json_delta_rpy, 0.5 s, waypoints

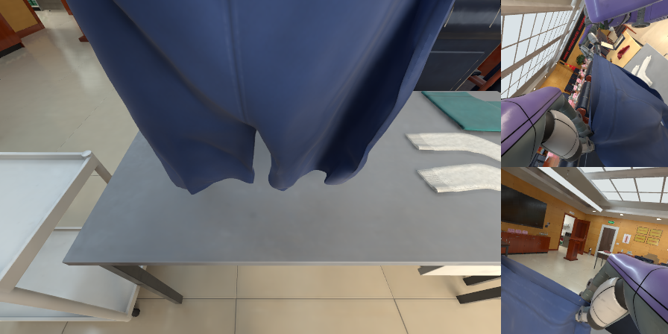R 440 -170 1271, 21 53 -82, 85 32 42, 0, tips 13 37 124, 22 48 125, 3 48 126, -12 47 122. L 437 173 1270, 48 -19 -85, -24 91 -34, 0, tips 15 -40 124, 22 -51 126, 4 -48 125, -12 -47 122. Base. Head 0 49. Camera 194 0 1205, 66 0 -75, 0 -100 0

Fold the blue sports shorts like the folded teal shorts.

{"right": {"position": {"x": -2.1, "y": -1.1, "z": 0.8}, "rotation": {"roll": 0.1, "pitch": 0.0, "yaw": 0.1}, "thumb": {"thumb_x": 8.2, "thumb_y": 44.8, "thumb_z": -27.1}, "index": {"index_x": -4.7, "index_y": -27.0, "index_z": -15.2}, "middle": {"middle_x": 2.4, "middle_y": -14.7, "middle_z": -8.8}, "ring": {"ring_x": 0.0, "ring_y": 0.7, "ring_z": 0.0}}, "left": {"position": {"x": -2.2, "y": 1.1, "z": 1.9}, "rotation": {"roll": 0.0, "pitch": -0.1, "yaw": 0.1}, "thumb": {"thumb_x": 6.1, "thumb_y": -42.2, "thumb_z": -26.5}, "index": {"index_x": -3.8, "index_y": 28.8, "index_z": -16.2}, "middle": {"middle_x": 1.1, "middle_y": 12.7, "middle_z": -7.6}, "ring": {"ring_x": 0.0, "ring_y": -0.5, "ring_z": 0.0}}, "base": {"forward": -134.1, "left": -0.1, "turn_left": 0.1}}
